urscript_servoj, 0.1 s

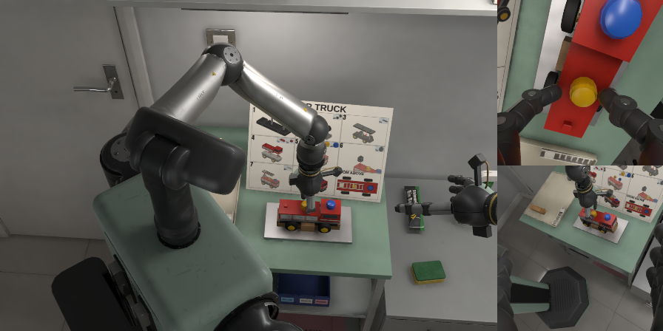R joints 90 49 -68 93 -74 40 159, 549 -109 511, -9 78 -61, 97 -8 -24, 126, tips 0 -75 145, 23 74 147, 0 74 147, -23 74 147. L joints 92 33 -129 89 -53 2 -148, 534 252 106, 0 2 -100, -41 -91 -2, 34, tips 0 27 144, 23 -90 139, 0 -25 147, -23 -90 139. Torso joints 908. Base. Camera -109 -486 1443, 34 54 -77, 83 -56 -3
servoj([1.5629, 0.8626, -1.1810, 1.6236, -1.2864, 0.6909, 2.7752]) # right
rq_move(0) # right
set_thumb([0.000, -0.075, 0.145]) # right
set_index([0.023, 0.074, 0.147]) # right
set_middle([0.000, 0.074, 0.147]) # right
set_ring([-0.023, 0.074, 0.147]) # right
servoj([1.6007, 0.5802, -2.2572, 1.5508, -0.9177, 0.0268, -2.5911]) # left
rq_move(187) # left
set_thumb([0.000, 0.027, 0.144]) # left
set_index([0.023, -0.090, 0.139]) # left
set_middle([0.000, -0.025, 0.147]) # left
set_ring([-0.023, -0.090, 0.139]) # left
set_torso([0.908])
set_base([0.000, 0.000, 0.0000])

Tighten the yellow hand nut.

servoj([1.5667, 0.6031, -2.1904, 1.5480, -0.9671, -0.0026, -2.3071]) # left
rq_move(186) # left
set_thumb([0.000, 0.027, 0.145]) # left
set_index([0.023, -0.101, 0.130]) # left
set_ring([-0.023, -0.101, 0.130]) # left
set_base([0.000, 0.000, -0.0005])
